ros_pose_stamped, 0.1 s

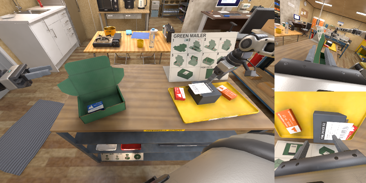R 346 -585 966, 19 1 -98, -4 100 1, 78. L 591 157 1079, 0 -100 0, -99 0 11, 30. Base. Head -24 47. Camera 113 -32 1337, 62 -28 -73, -41 -91 0
right_pose: {position: {x: 0.3456, y: -0.5855, z: 0.9659}, orientation: {x: -0.020, y: 0.995, z: 0.005, w: 0.096}}
right_gripper: {position: 0.0780}
left_pose: {position: {x: 0.5910, y: 0.1574, z: 1.0788}, orientation: {x: 0.527, y: -0.474, z: 0.472, w: 0.525}}
left_gripper: {position: 0.0300}
base: {forward: 0.0000, left: 0.0000, turn_left: 0.000}
head: {pan: -0.418, tilt: 0.819}

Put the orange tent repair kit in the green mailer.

right_pose: {position: {x: 0.3262, y: -0.6391, z: 0.9629}, orientation: {x: -0.022, y: 0.995, z: 0.002, w: 0.095}}
left_pose: {position: {x: 0.5910, y: 0.1575, z: 1.0788}, orientation: {x: 0.527, y: -0.474, z: 0.472, w: 0.525}}
base: {forward: -0.0001, left: 0.0000, turn_left: 0.000}
